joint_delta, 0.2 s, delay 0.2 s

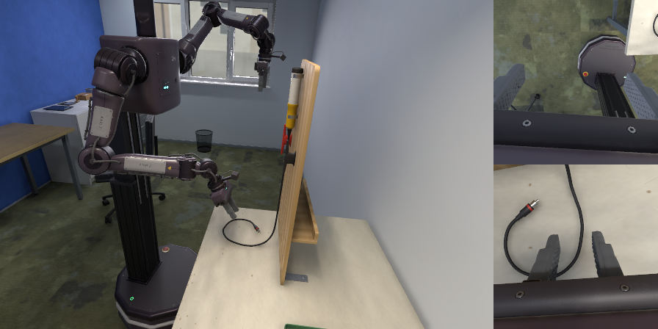R joints -12 22 -21 105 -4 -56 31, 465 -177 155, 52 3 -86, 4 -100 -1, 35. L joints -22 139 27 103 -73 42 131, 464 327 562, 0 0 -100, 0 -100 0, 110. Torso joints 945. Base. Camera 652 -982 760, -16 89 -43, 98 21 6

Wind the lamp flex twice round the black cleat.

R487543443425638743458500 B500500500
